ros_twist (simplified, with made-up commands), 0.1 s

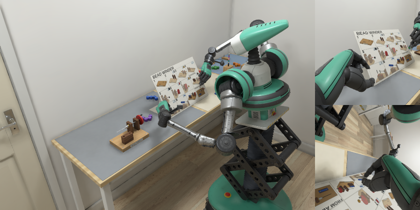R 426 7 954, 36 43 -83, -77 64 -1, 0, tips 16 39 124, 16 57 125, 7 45 65, -10 42 57, -22 42 52. L 378 352 932, 24 -73 -64, -82 21 -54, 16, tips 15 -25 124, 15 -69 126, 6 -43 74, -10 -40 66, -21 -39 59. Base. Camera -626 1356 1773, 65 -58 -50, -69 -72 -6

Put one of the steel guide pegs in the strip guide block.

right_twist: {linear: {x: 0.000, y: 0.000, z: 0.000}, angular: {x: 0.00, y: 0.00, z: 0.00}}
right_gripper: {position: 0.000}
right_thumb: {thumb_x: 0.000, thumb_y: 0.000, thumb_z: 0.000}
right_index: {index_x: 0.000, index_y: 0.000, index_z: 0.000}
right_middle: {middle_x: 0.000, middle_y: 0.000, middle_z: 0.000}
right_ring: {ring_x: 0.000, ring_y: 0.000, ring_z: 0.000}
right_little: {little_x: 0.000, little_y: 0.000, little_z: 0.000}
left_twist: {linear: {x: 0.000, y: 0.000, z: 0.000}, angular: {x: 0.00, y: 0.00, z: 0.00}}
left_gripper: {position: 0.016}
left_thumb: {thumb_x: 0.000, thumb_y: 0.000, thumb_z: 0.000}
left_index: {index_x: 0.000, index_y: 0.000, index_z: 0.000}
left_middle: {middle_x: 0.000, middle_y: 0.000, middle_z: 0.000}
left_ring: {ring_x: 0.000, ring_y: 0.000, ring_z: 0.000}
left_little: {little_x: 0.000, little_y: 0.000, little_z: 0.000}
cmd_vel: {linear: {x: -0.020, y: 0.264}, angular: {z: 0.00}}
